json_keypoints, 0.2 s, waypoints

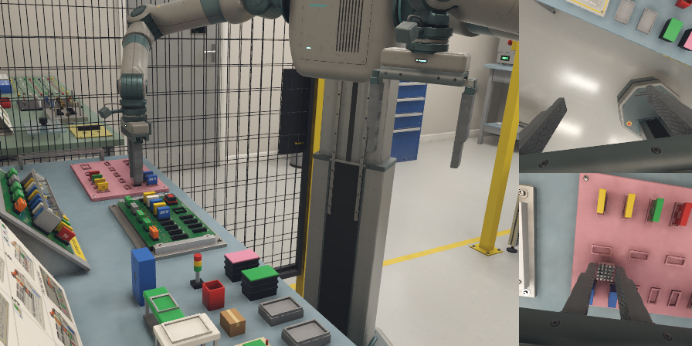R 353 -486 41, 0 1 -100, -51 -86 0, 32. L 542 333 299, 0 0 -100, 0 -100 0, 128. Base. Camera 1381 531 514, -82 -48 -30, -52 86 4
{"right": {"points": [353.6, -486.4, 160.8, 366.6, -463.4, 40.9, 340.4, -508.1, 40.7]}, "left": {"points": [542.6, 333.5, 418.6, 542.4, 259.4, 298.7, 542.3, 407.4, 298.6]}, "base": [0.0, 0.0, 0.000]}

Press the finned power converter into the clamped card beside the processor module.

{"right": {"points": [353.6, -486.2, 153.8, 366.7, -463.4, 33.9, 340.5, -508.1, 33.7]}, "left": {"points": [542.5, 333.6, 418.6, 542.2, 259.4, 298.8, 542.1, 407.4, 298.5]}, "base": [0.0, -0.2, 0.000]}
